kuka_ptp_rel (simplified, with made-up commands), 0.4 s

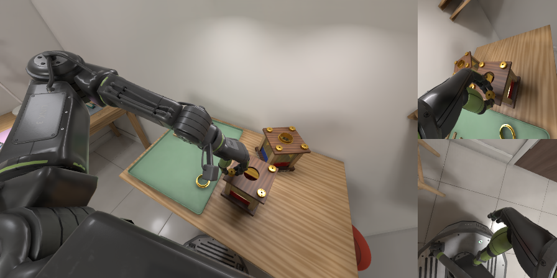R joints -35 14 -5 41 -92 8 -134, -63 -311 445, 37 52 -77, -37 -67 -64, 96, tips 15 -12 123, 21 106 124, 4 106 125, -13 107 122, -28 104 102. L joints 108 41 -105 136 72 -48 43, 323 27 1033, -1 0 -100, -49 87 0, 17, tips 14 -30 124, 24 -62 125, 7 -62 125, -10 -43 56, -22 -42 51. Torso joints 457. Base. Head 19 48. Camera 94 25 1424, 63 22 -74, 32 -95 0

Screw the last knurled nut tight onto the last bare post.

L: PTP_REL {A1 -0.13, A2 -0.22, A3 -0.03, A4 -0.26, A5 -0.09, A6 0.05, A7 -0.01}
L: GRIP(1.4)
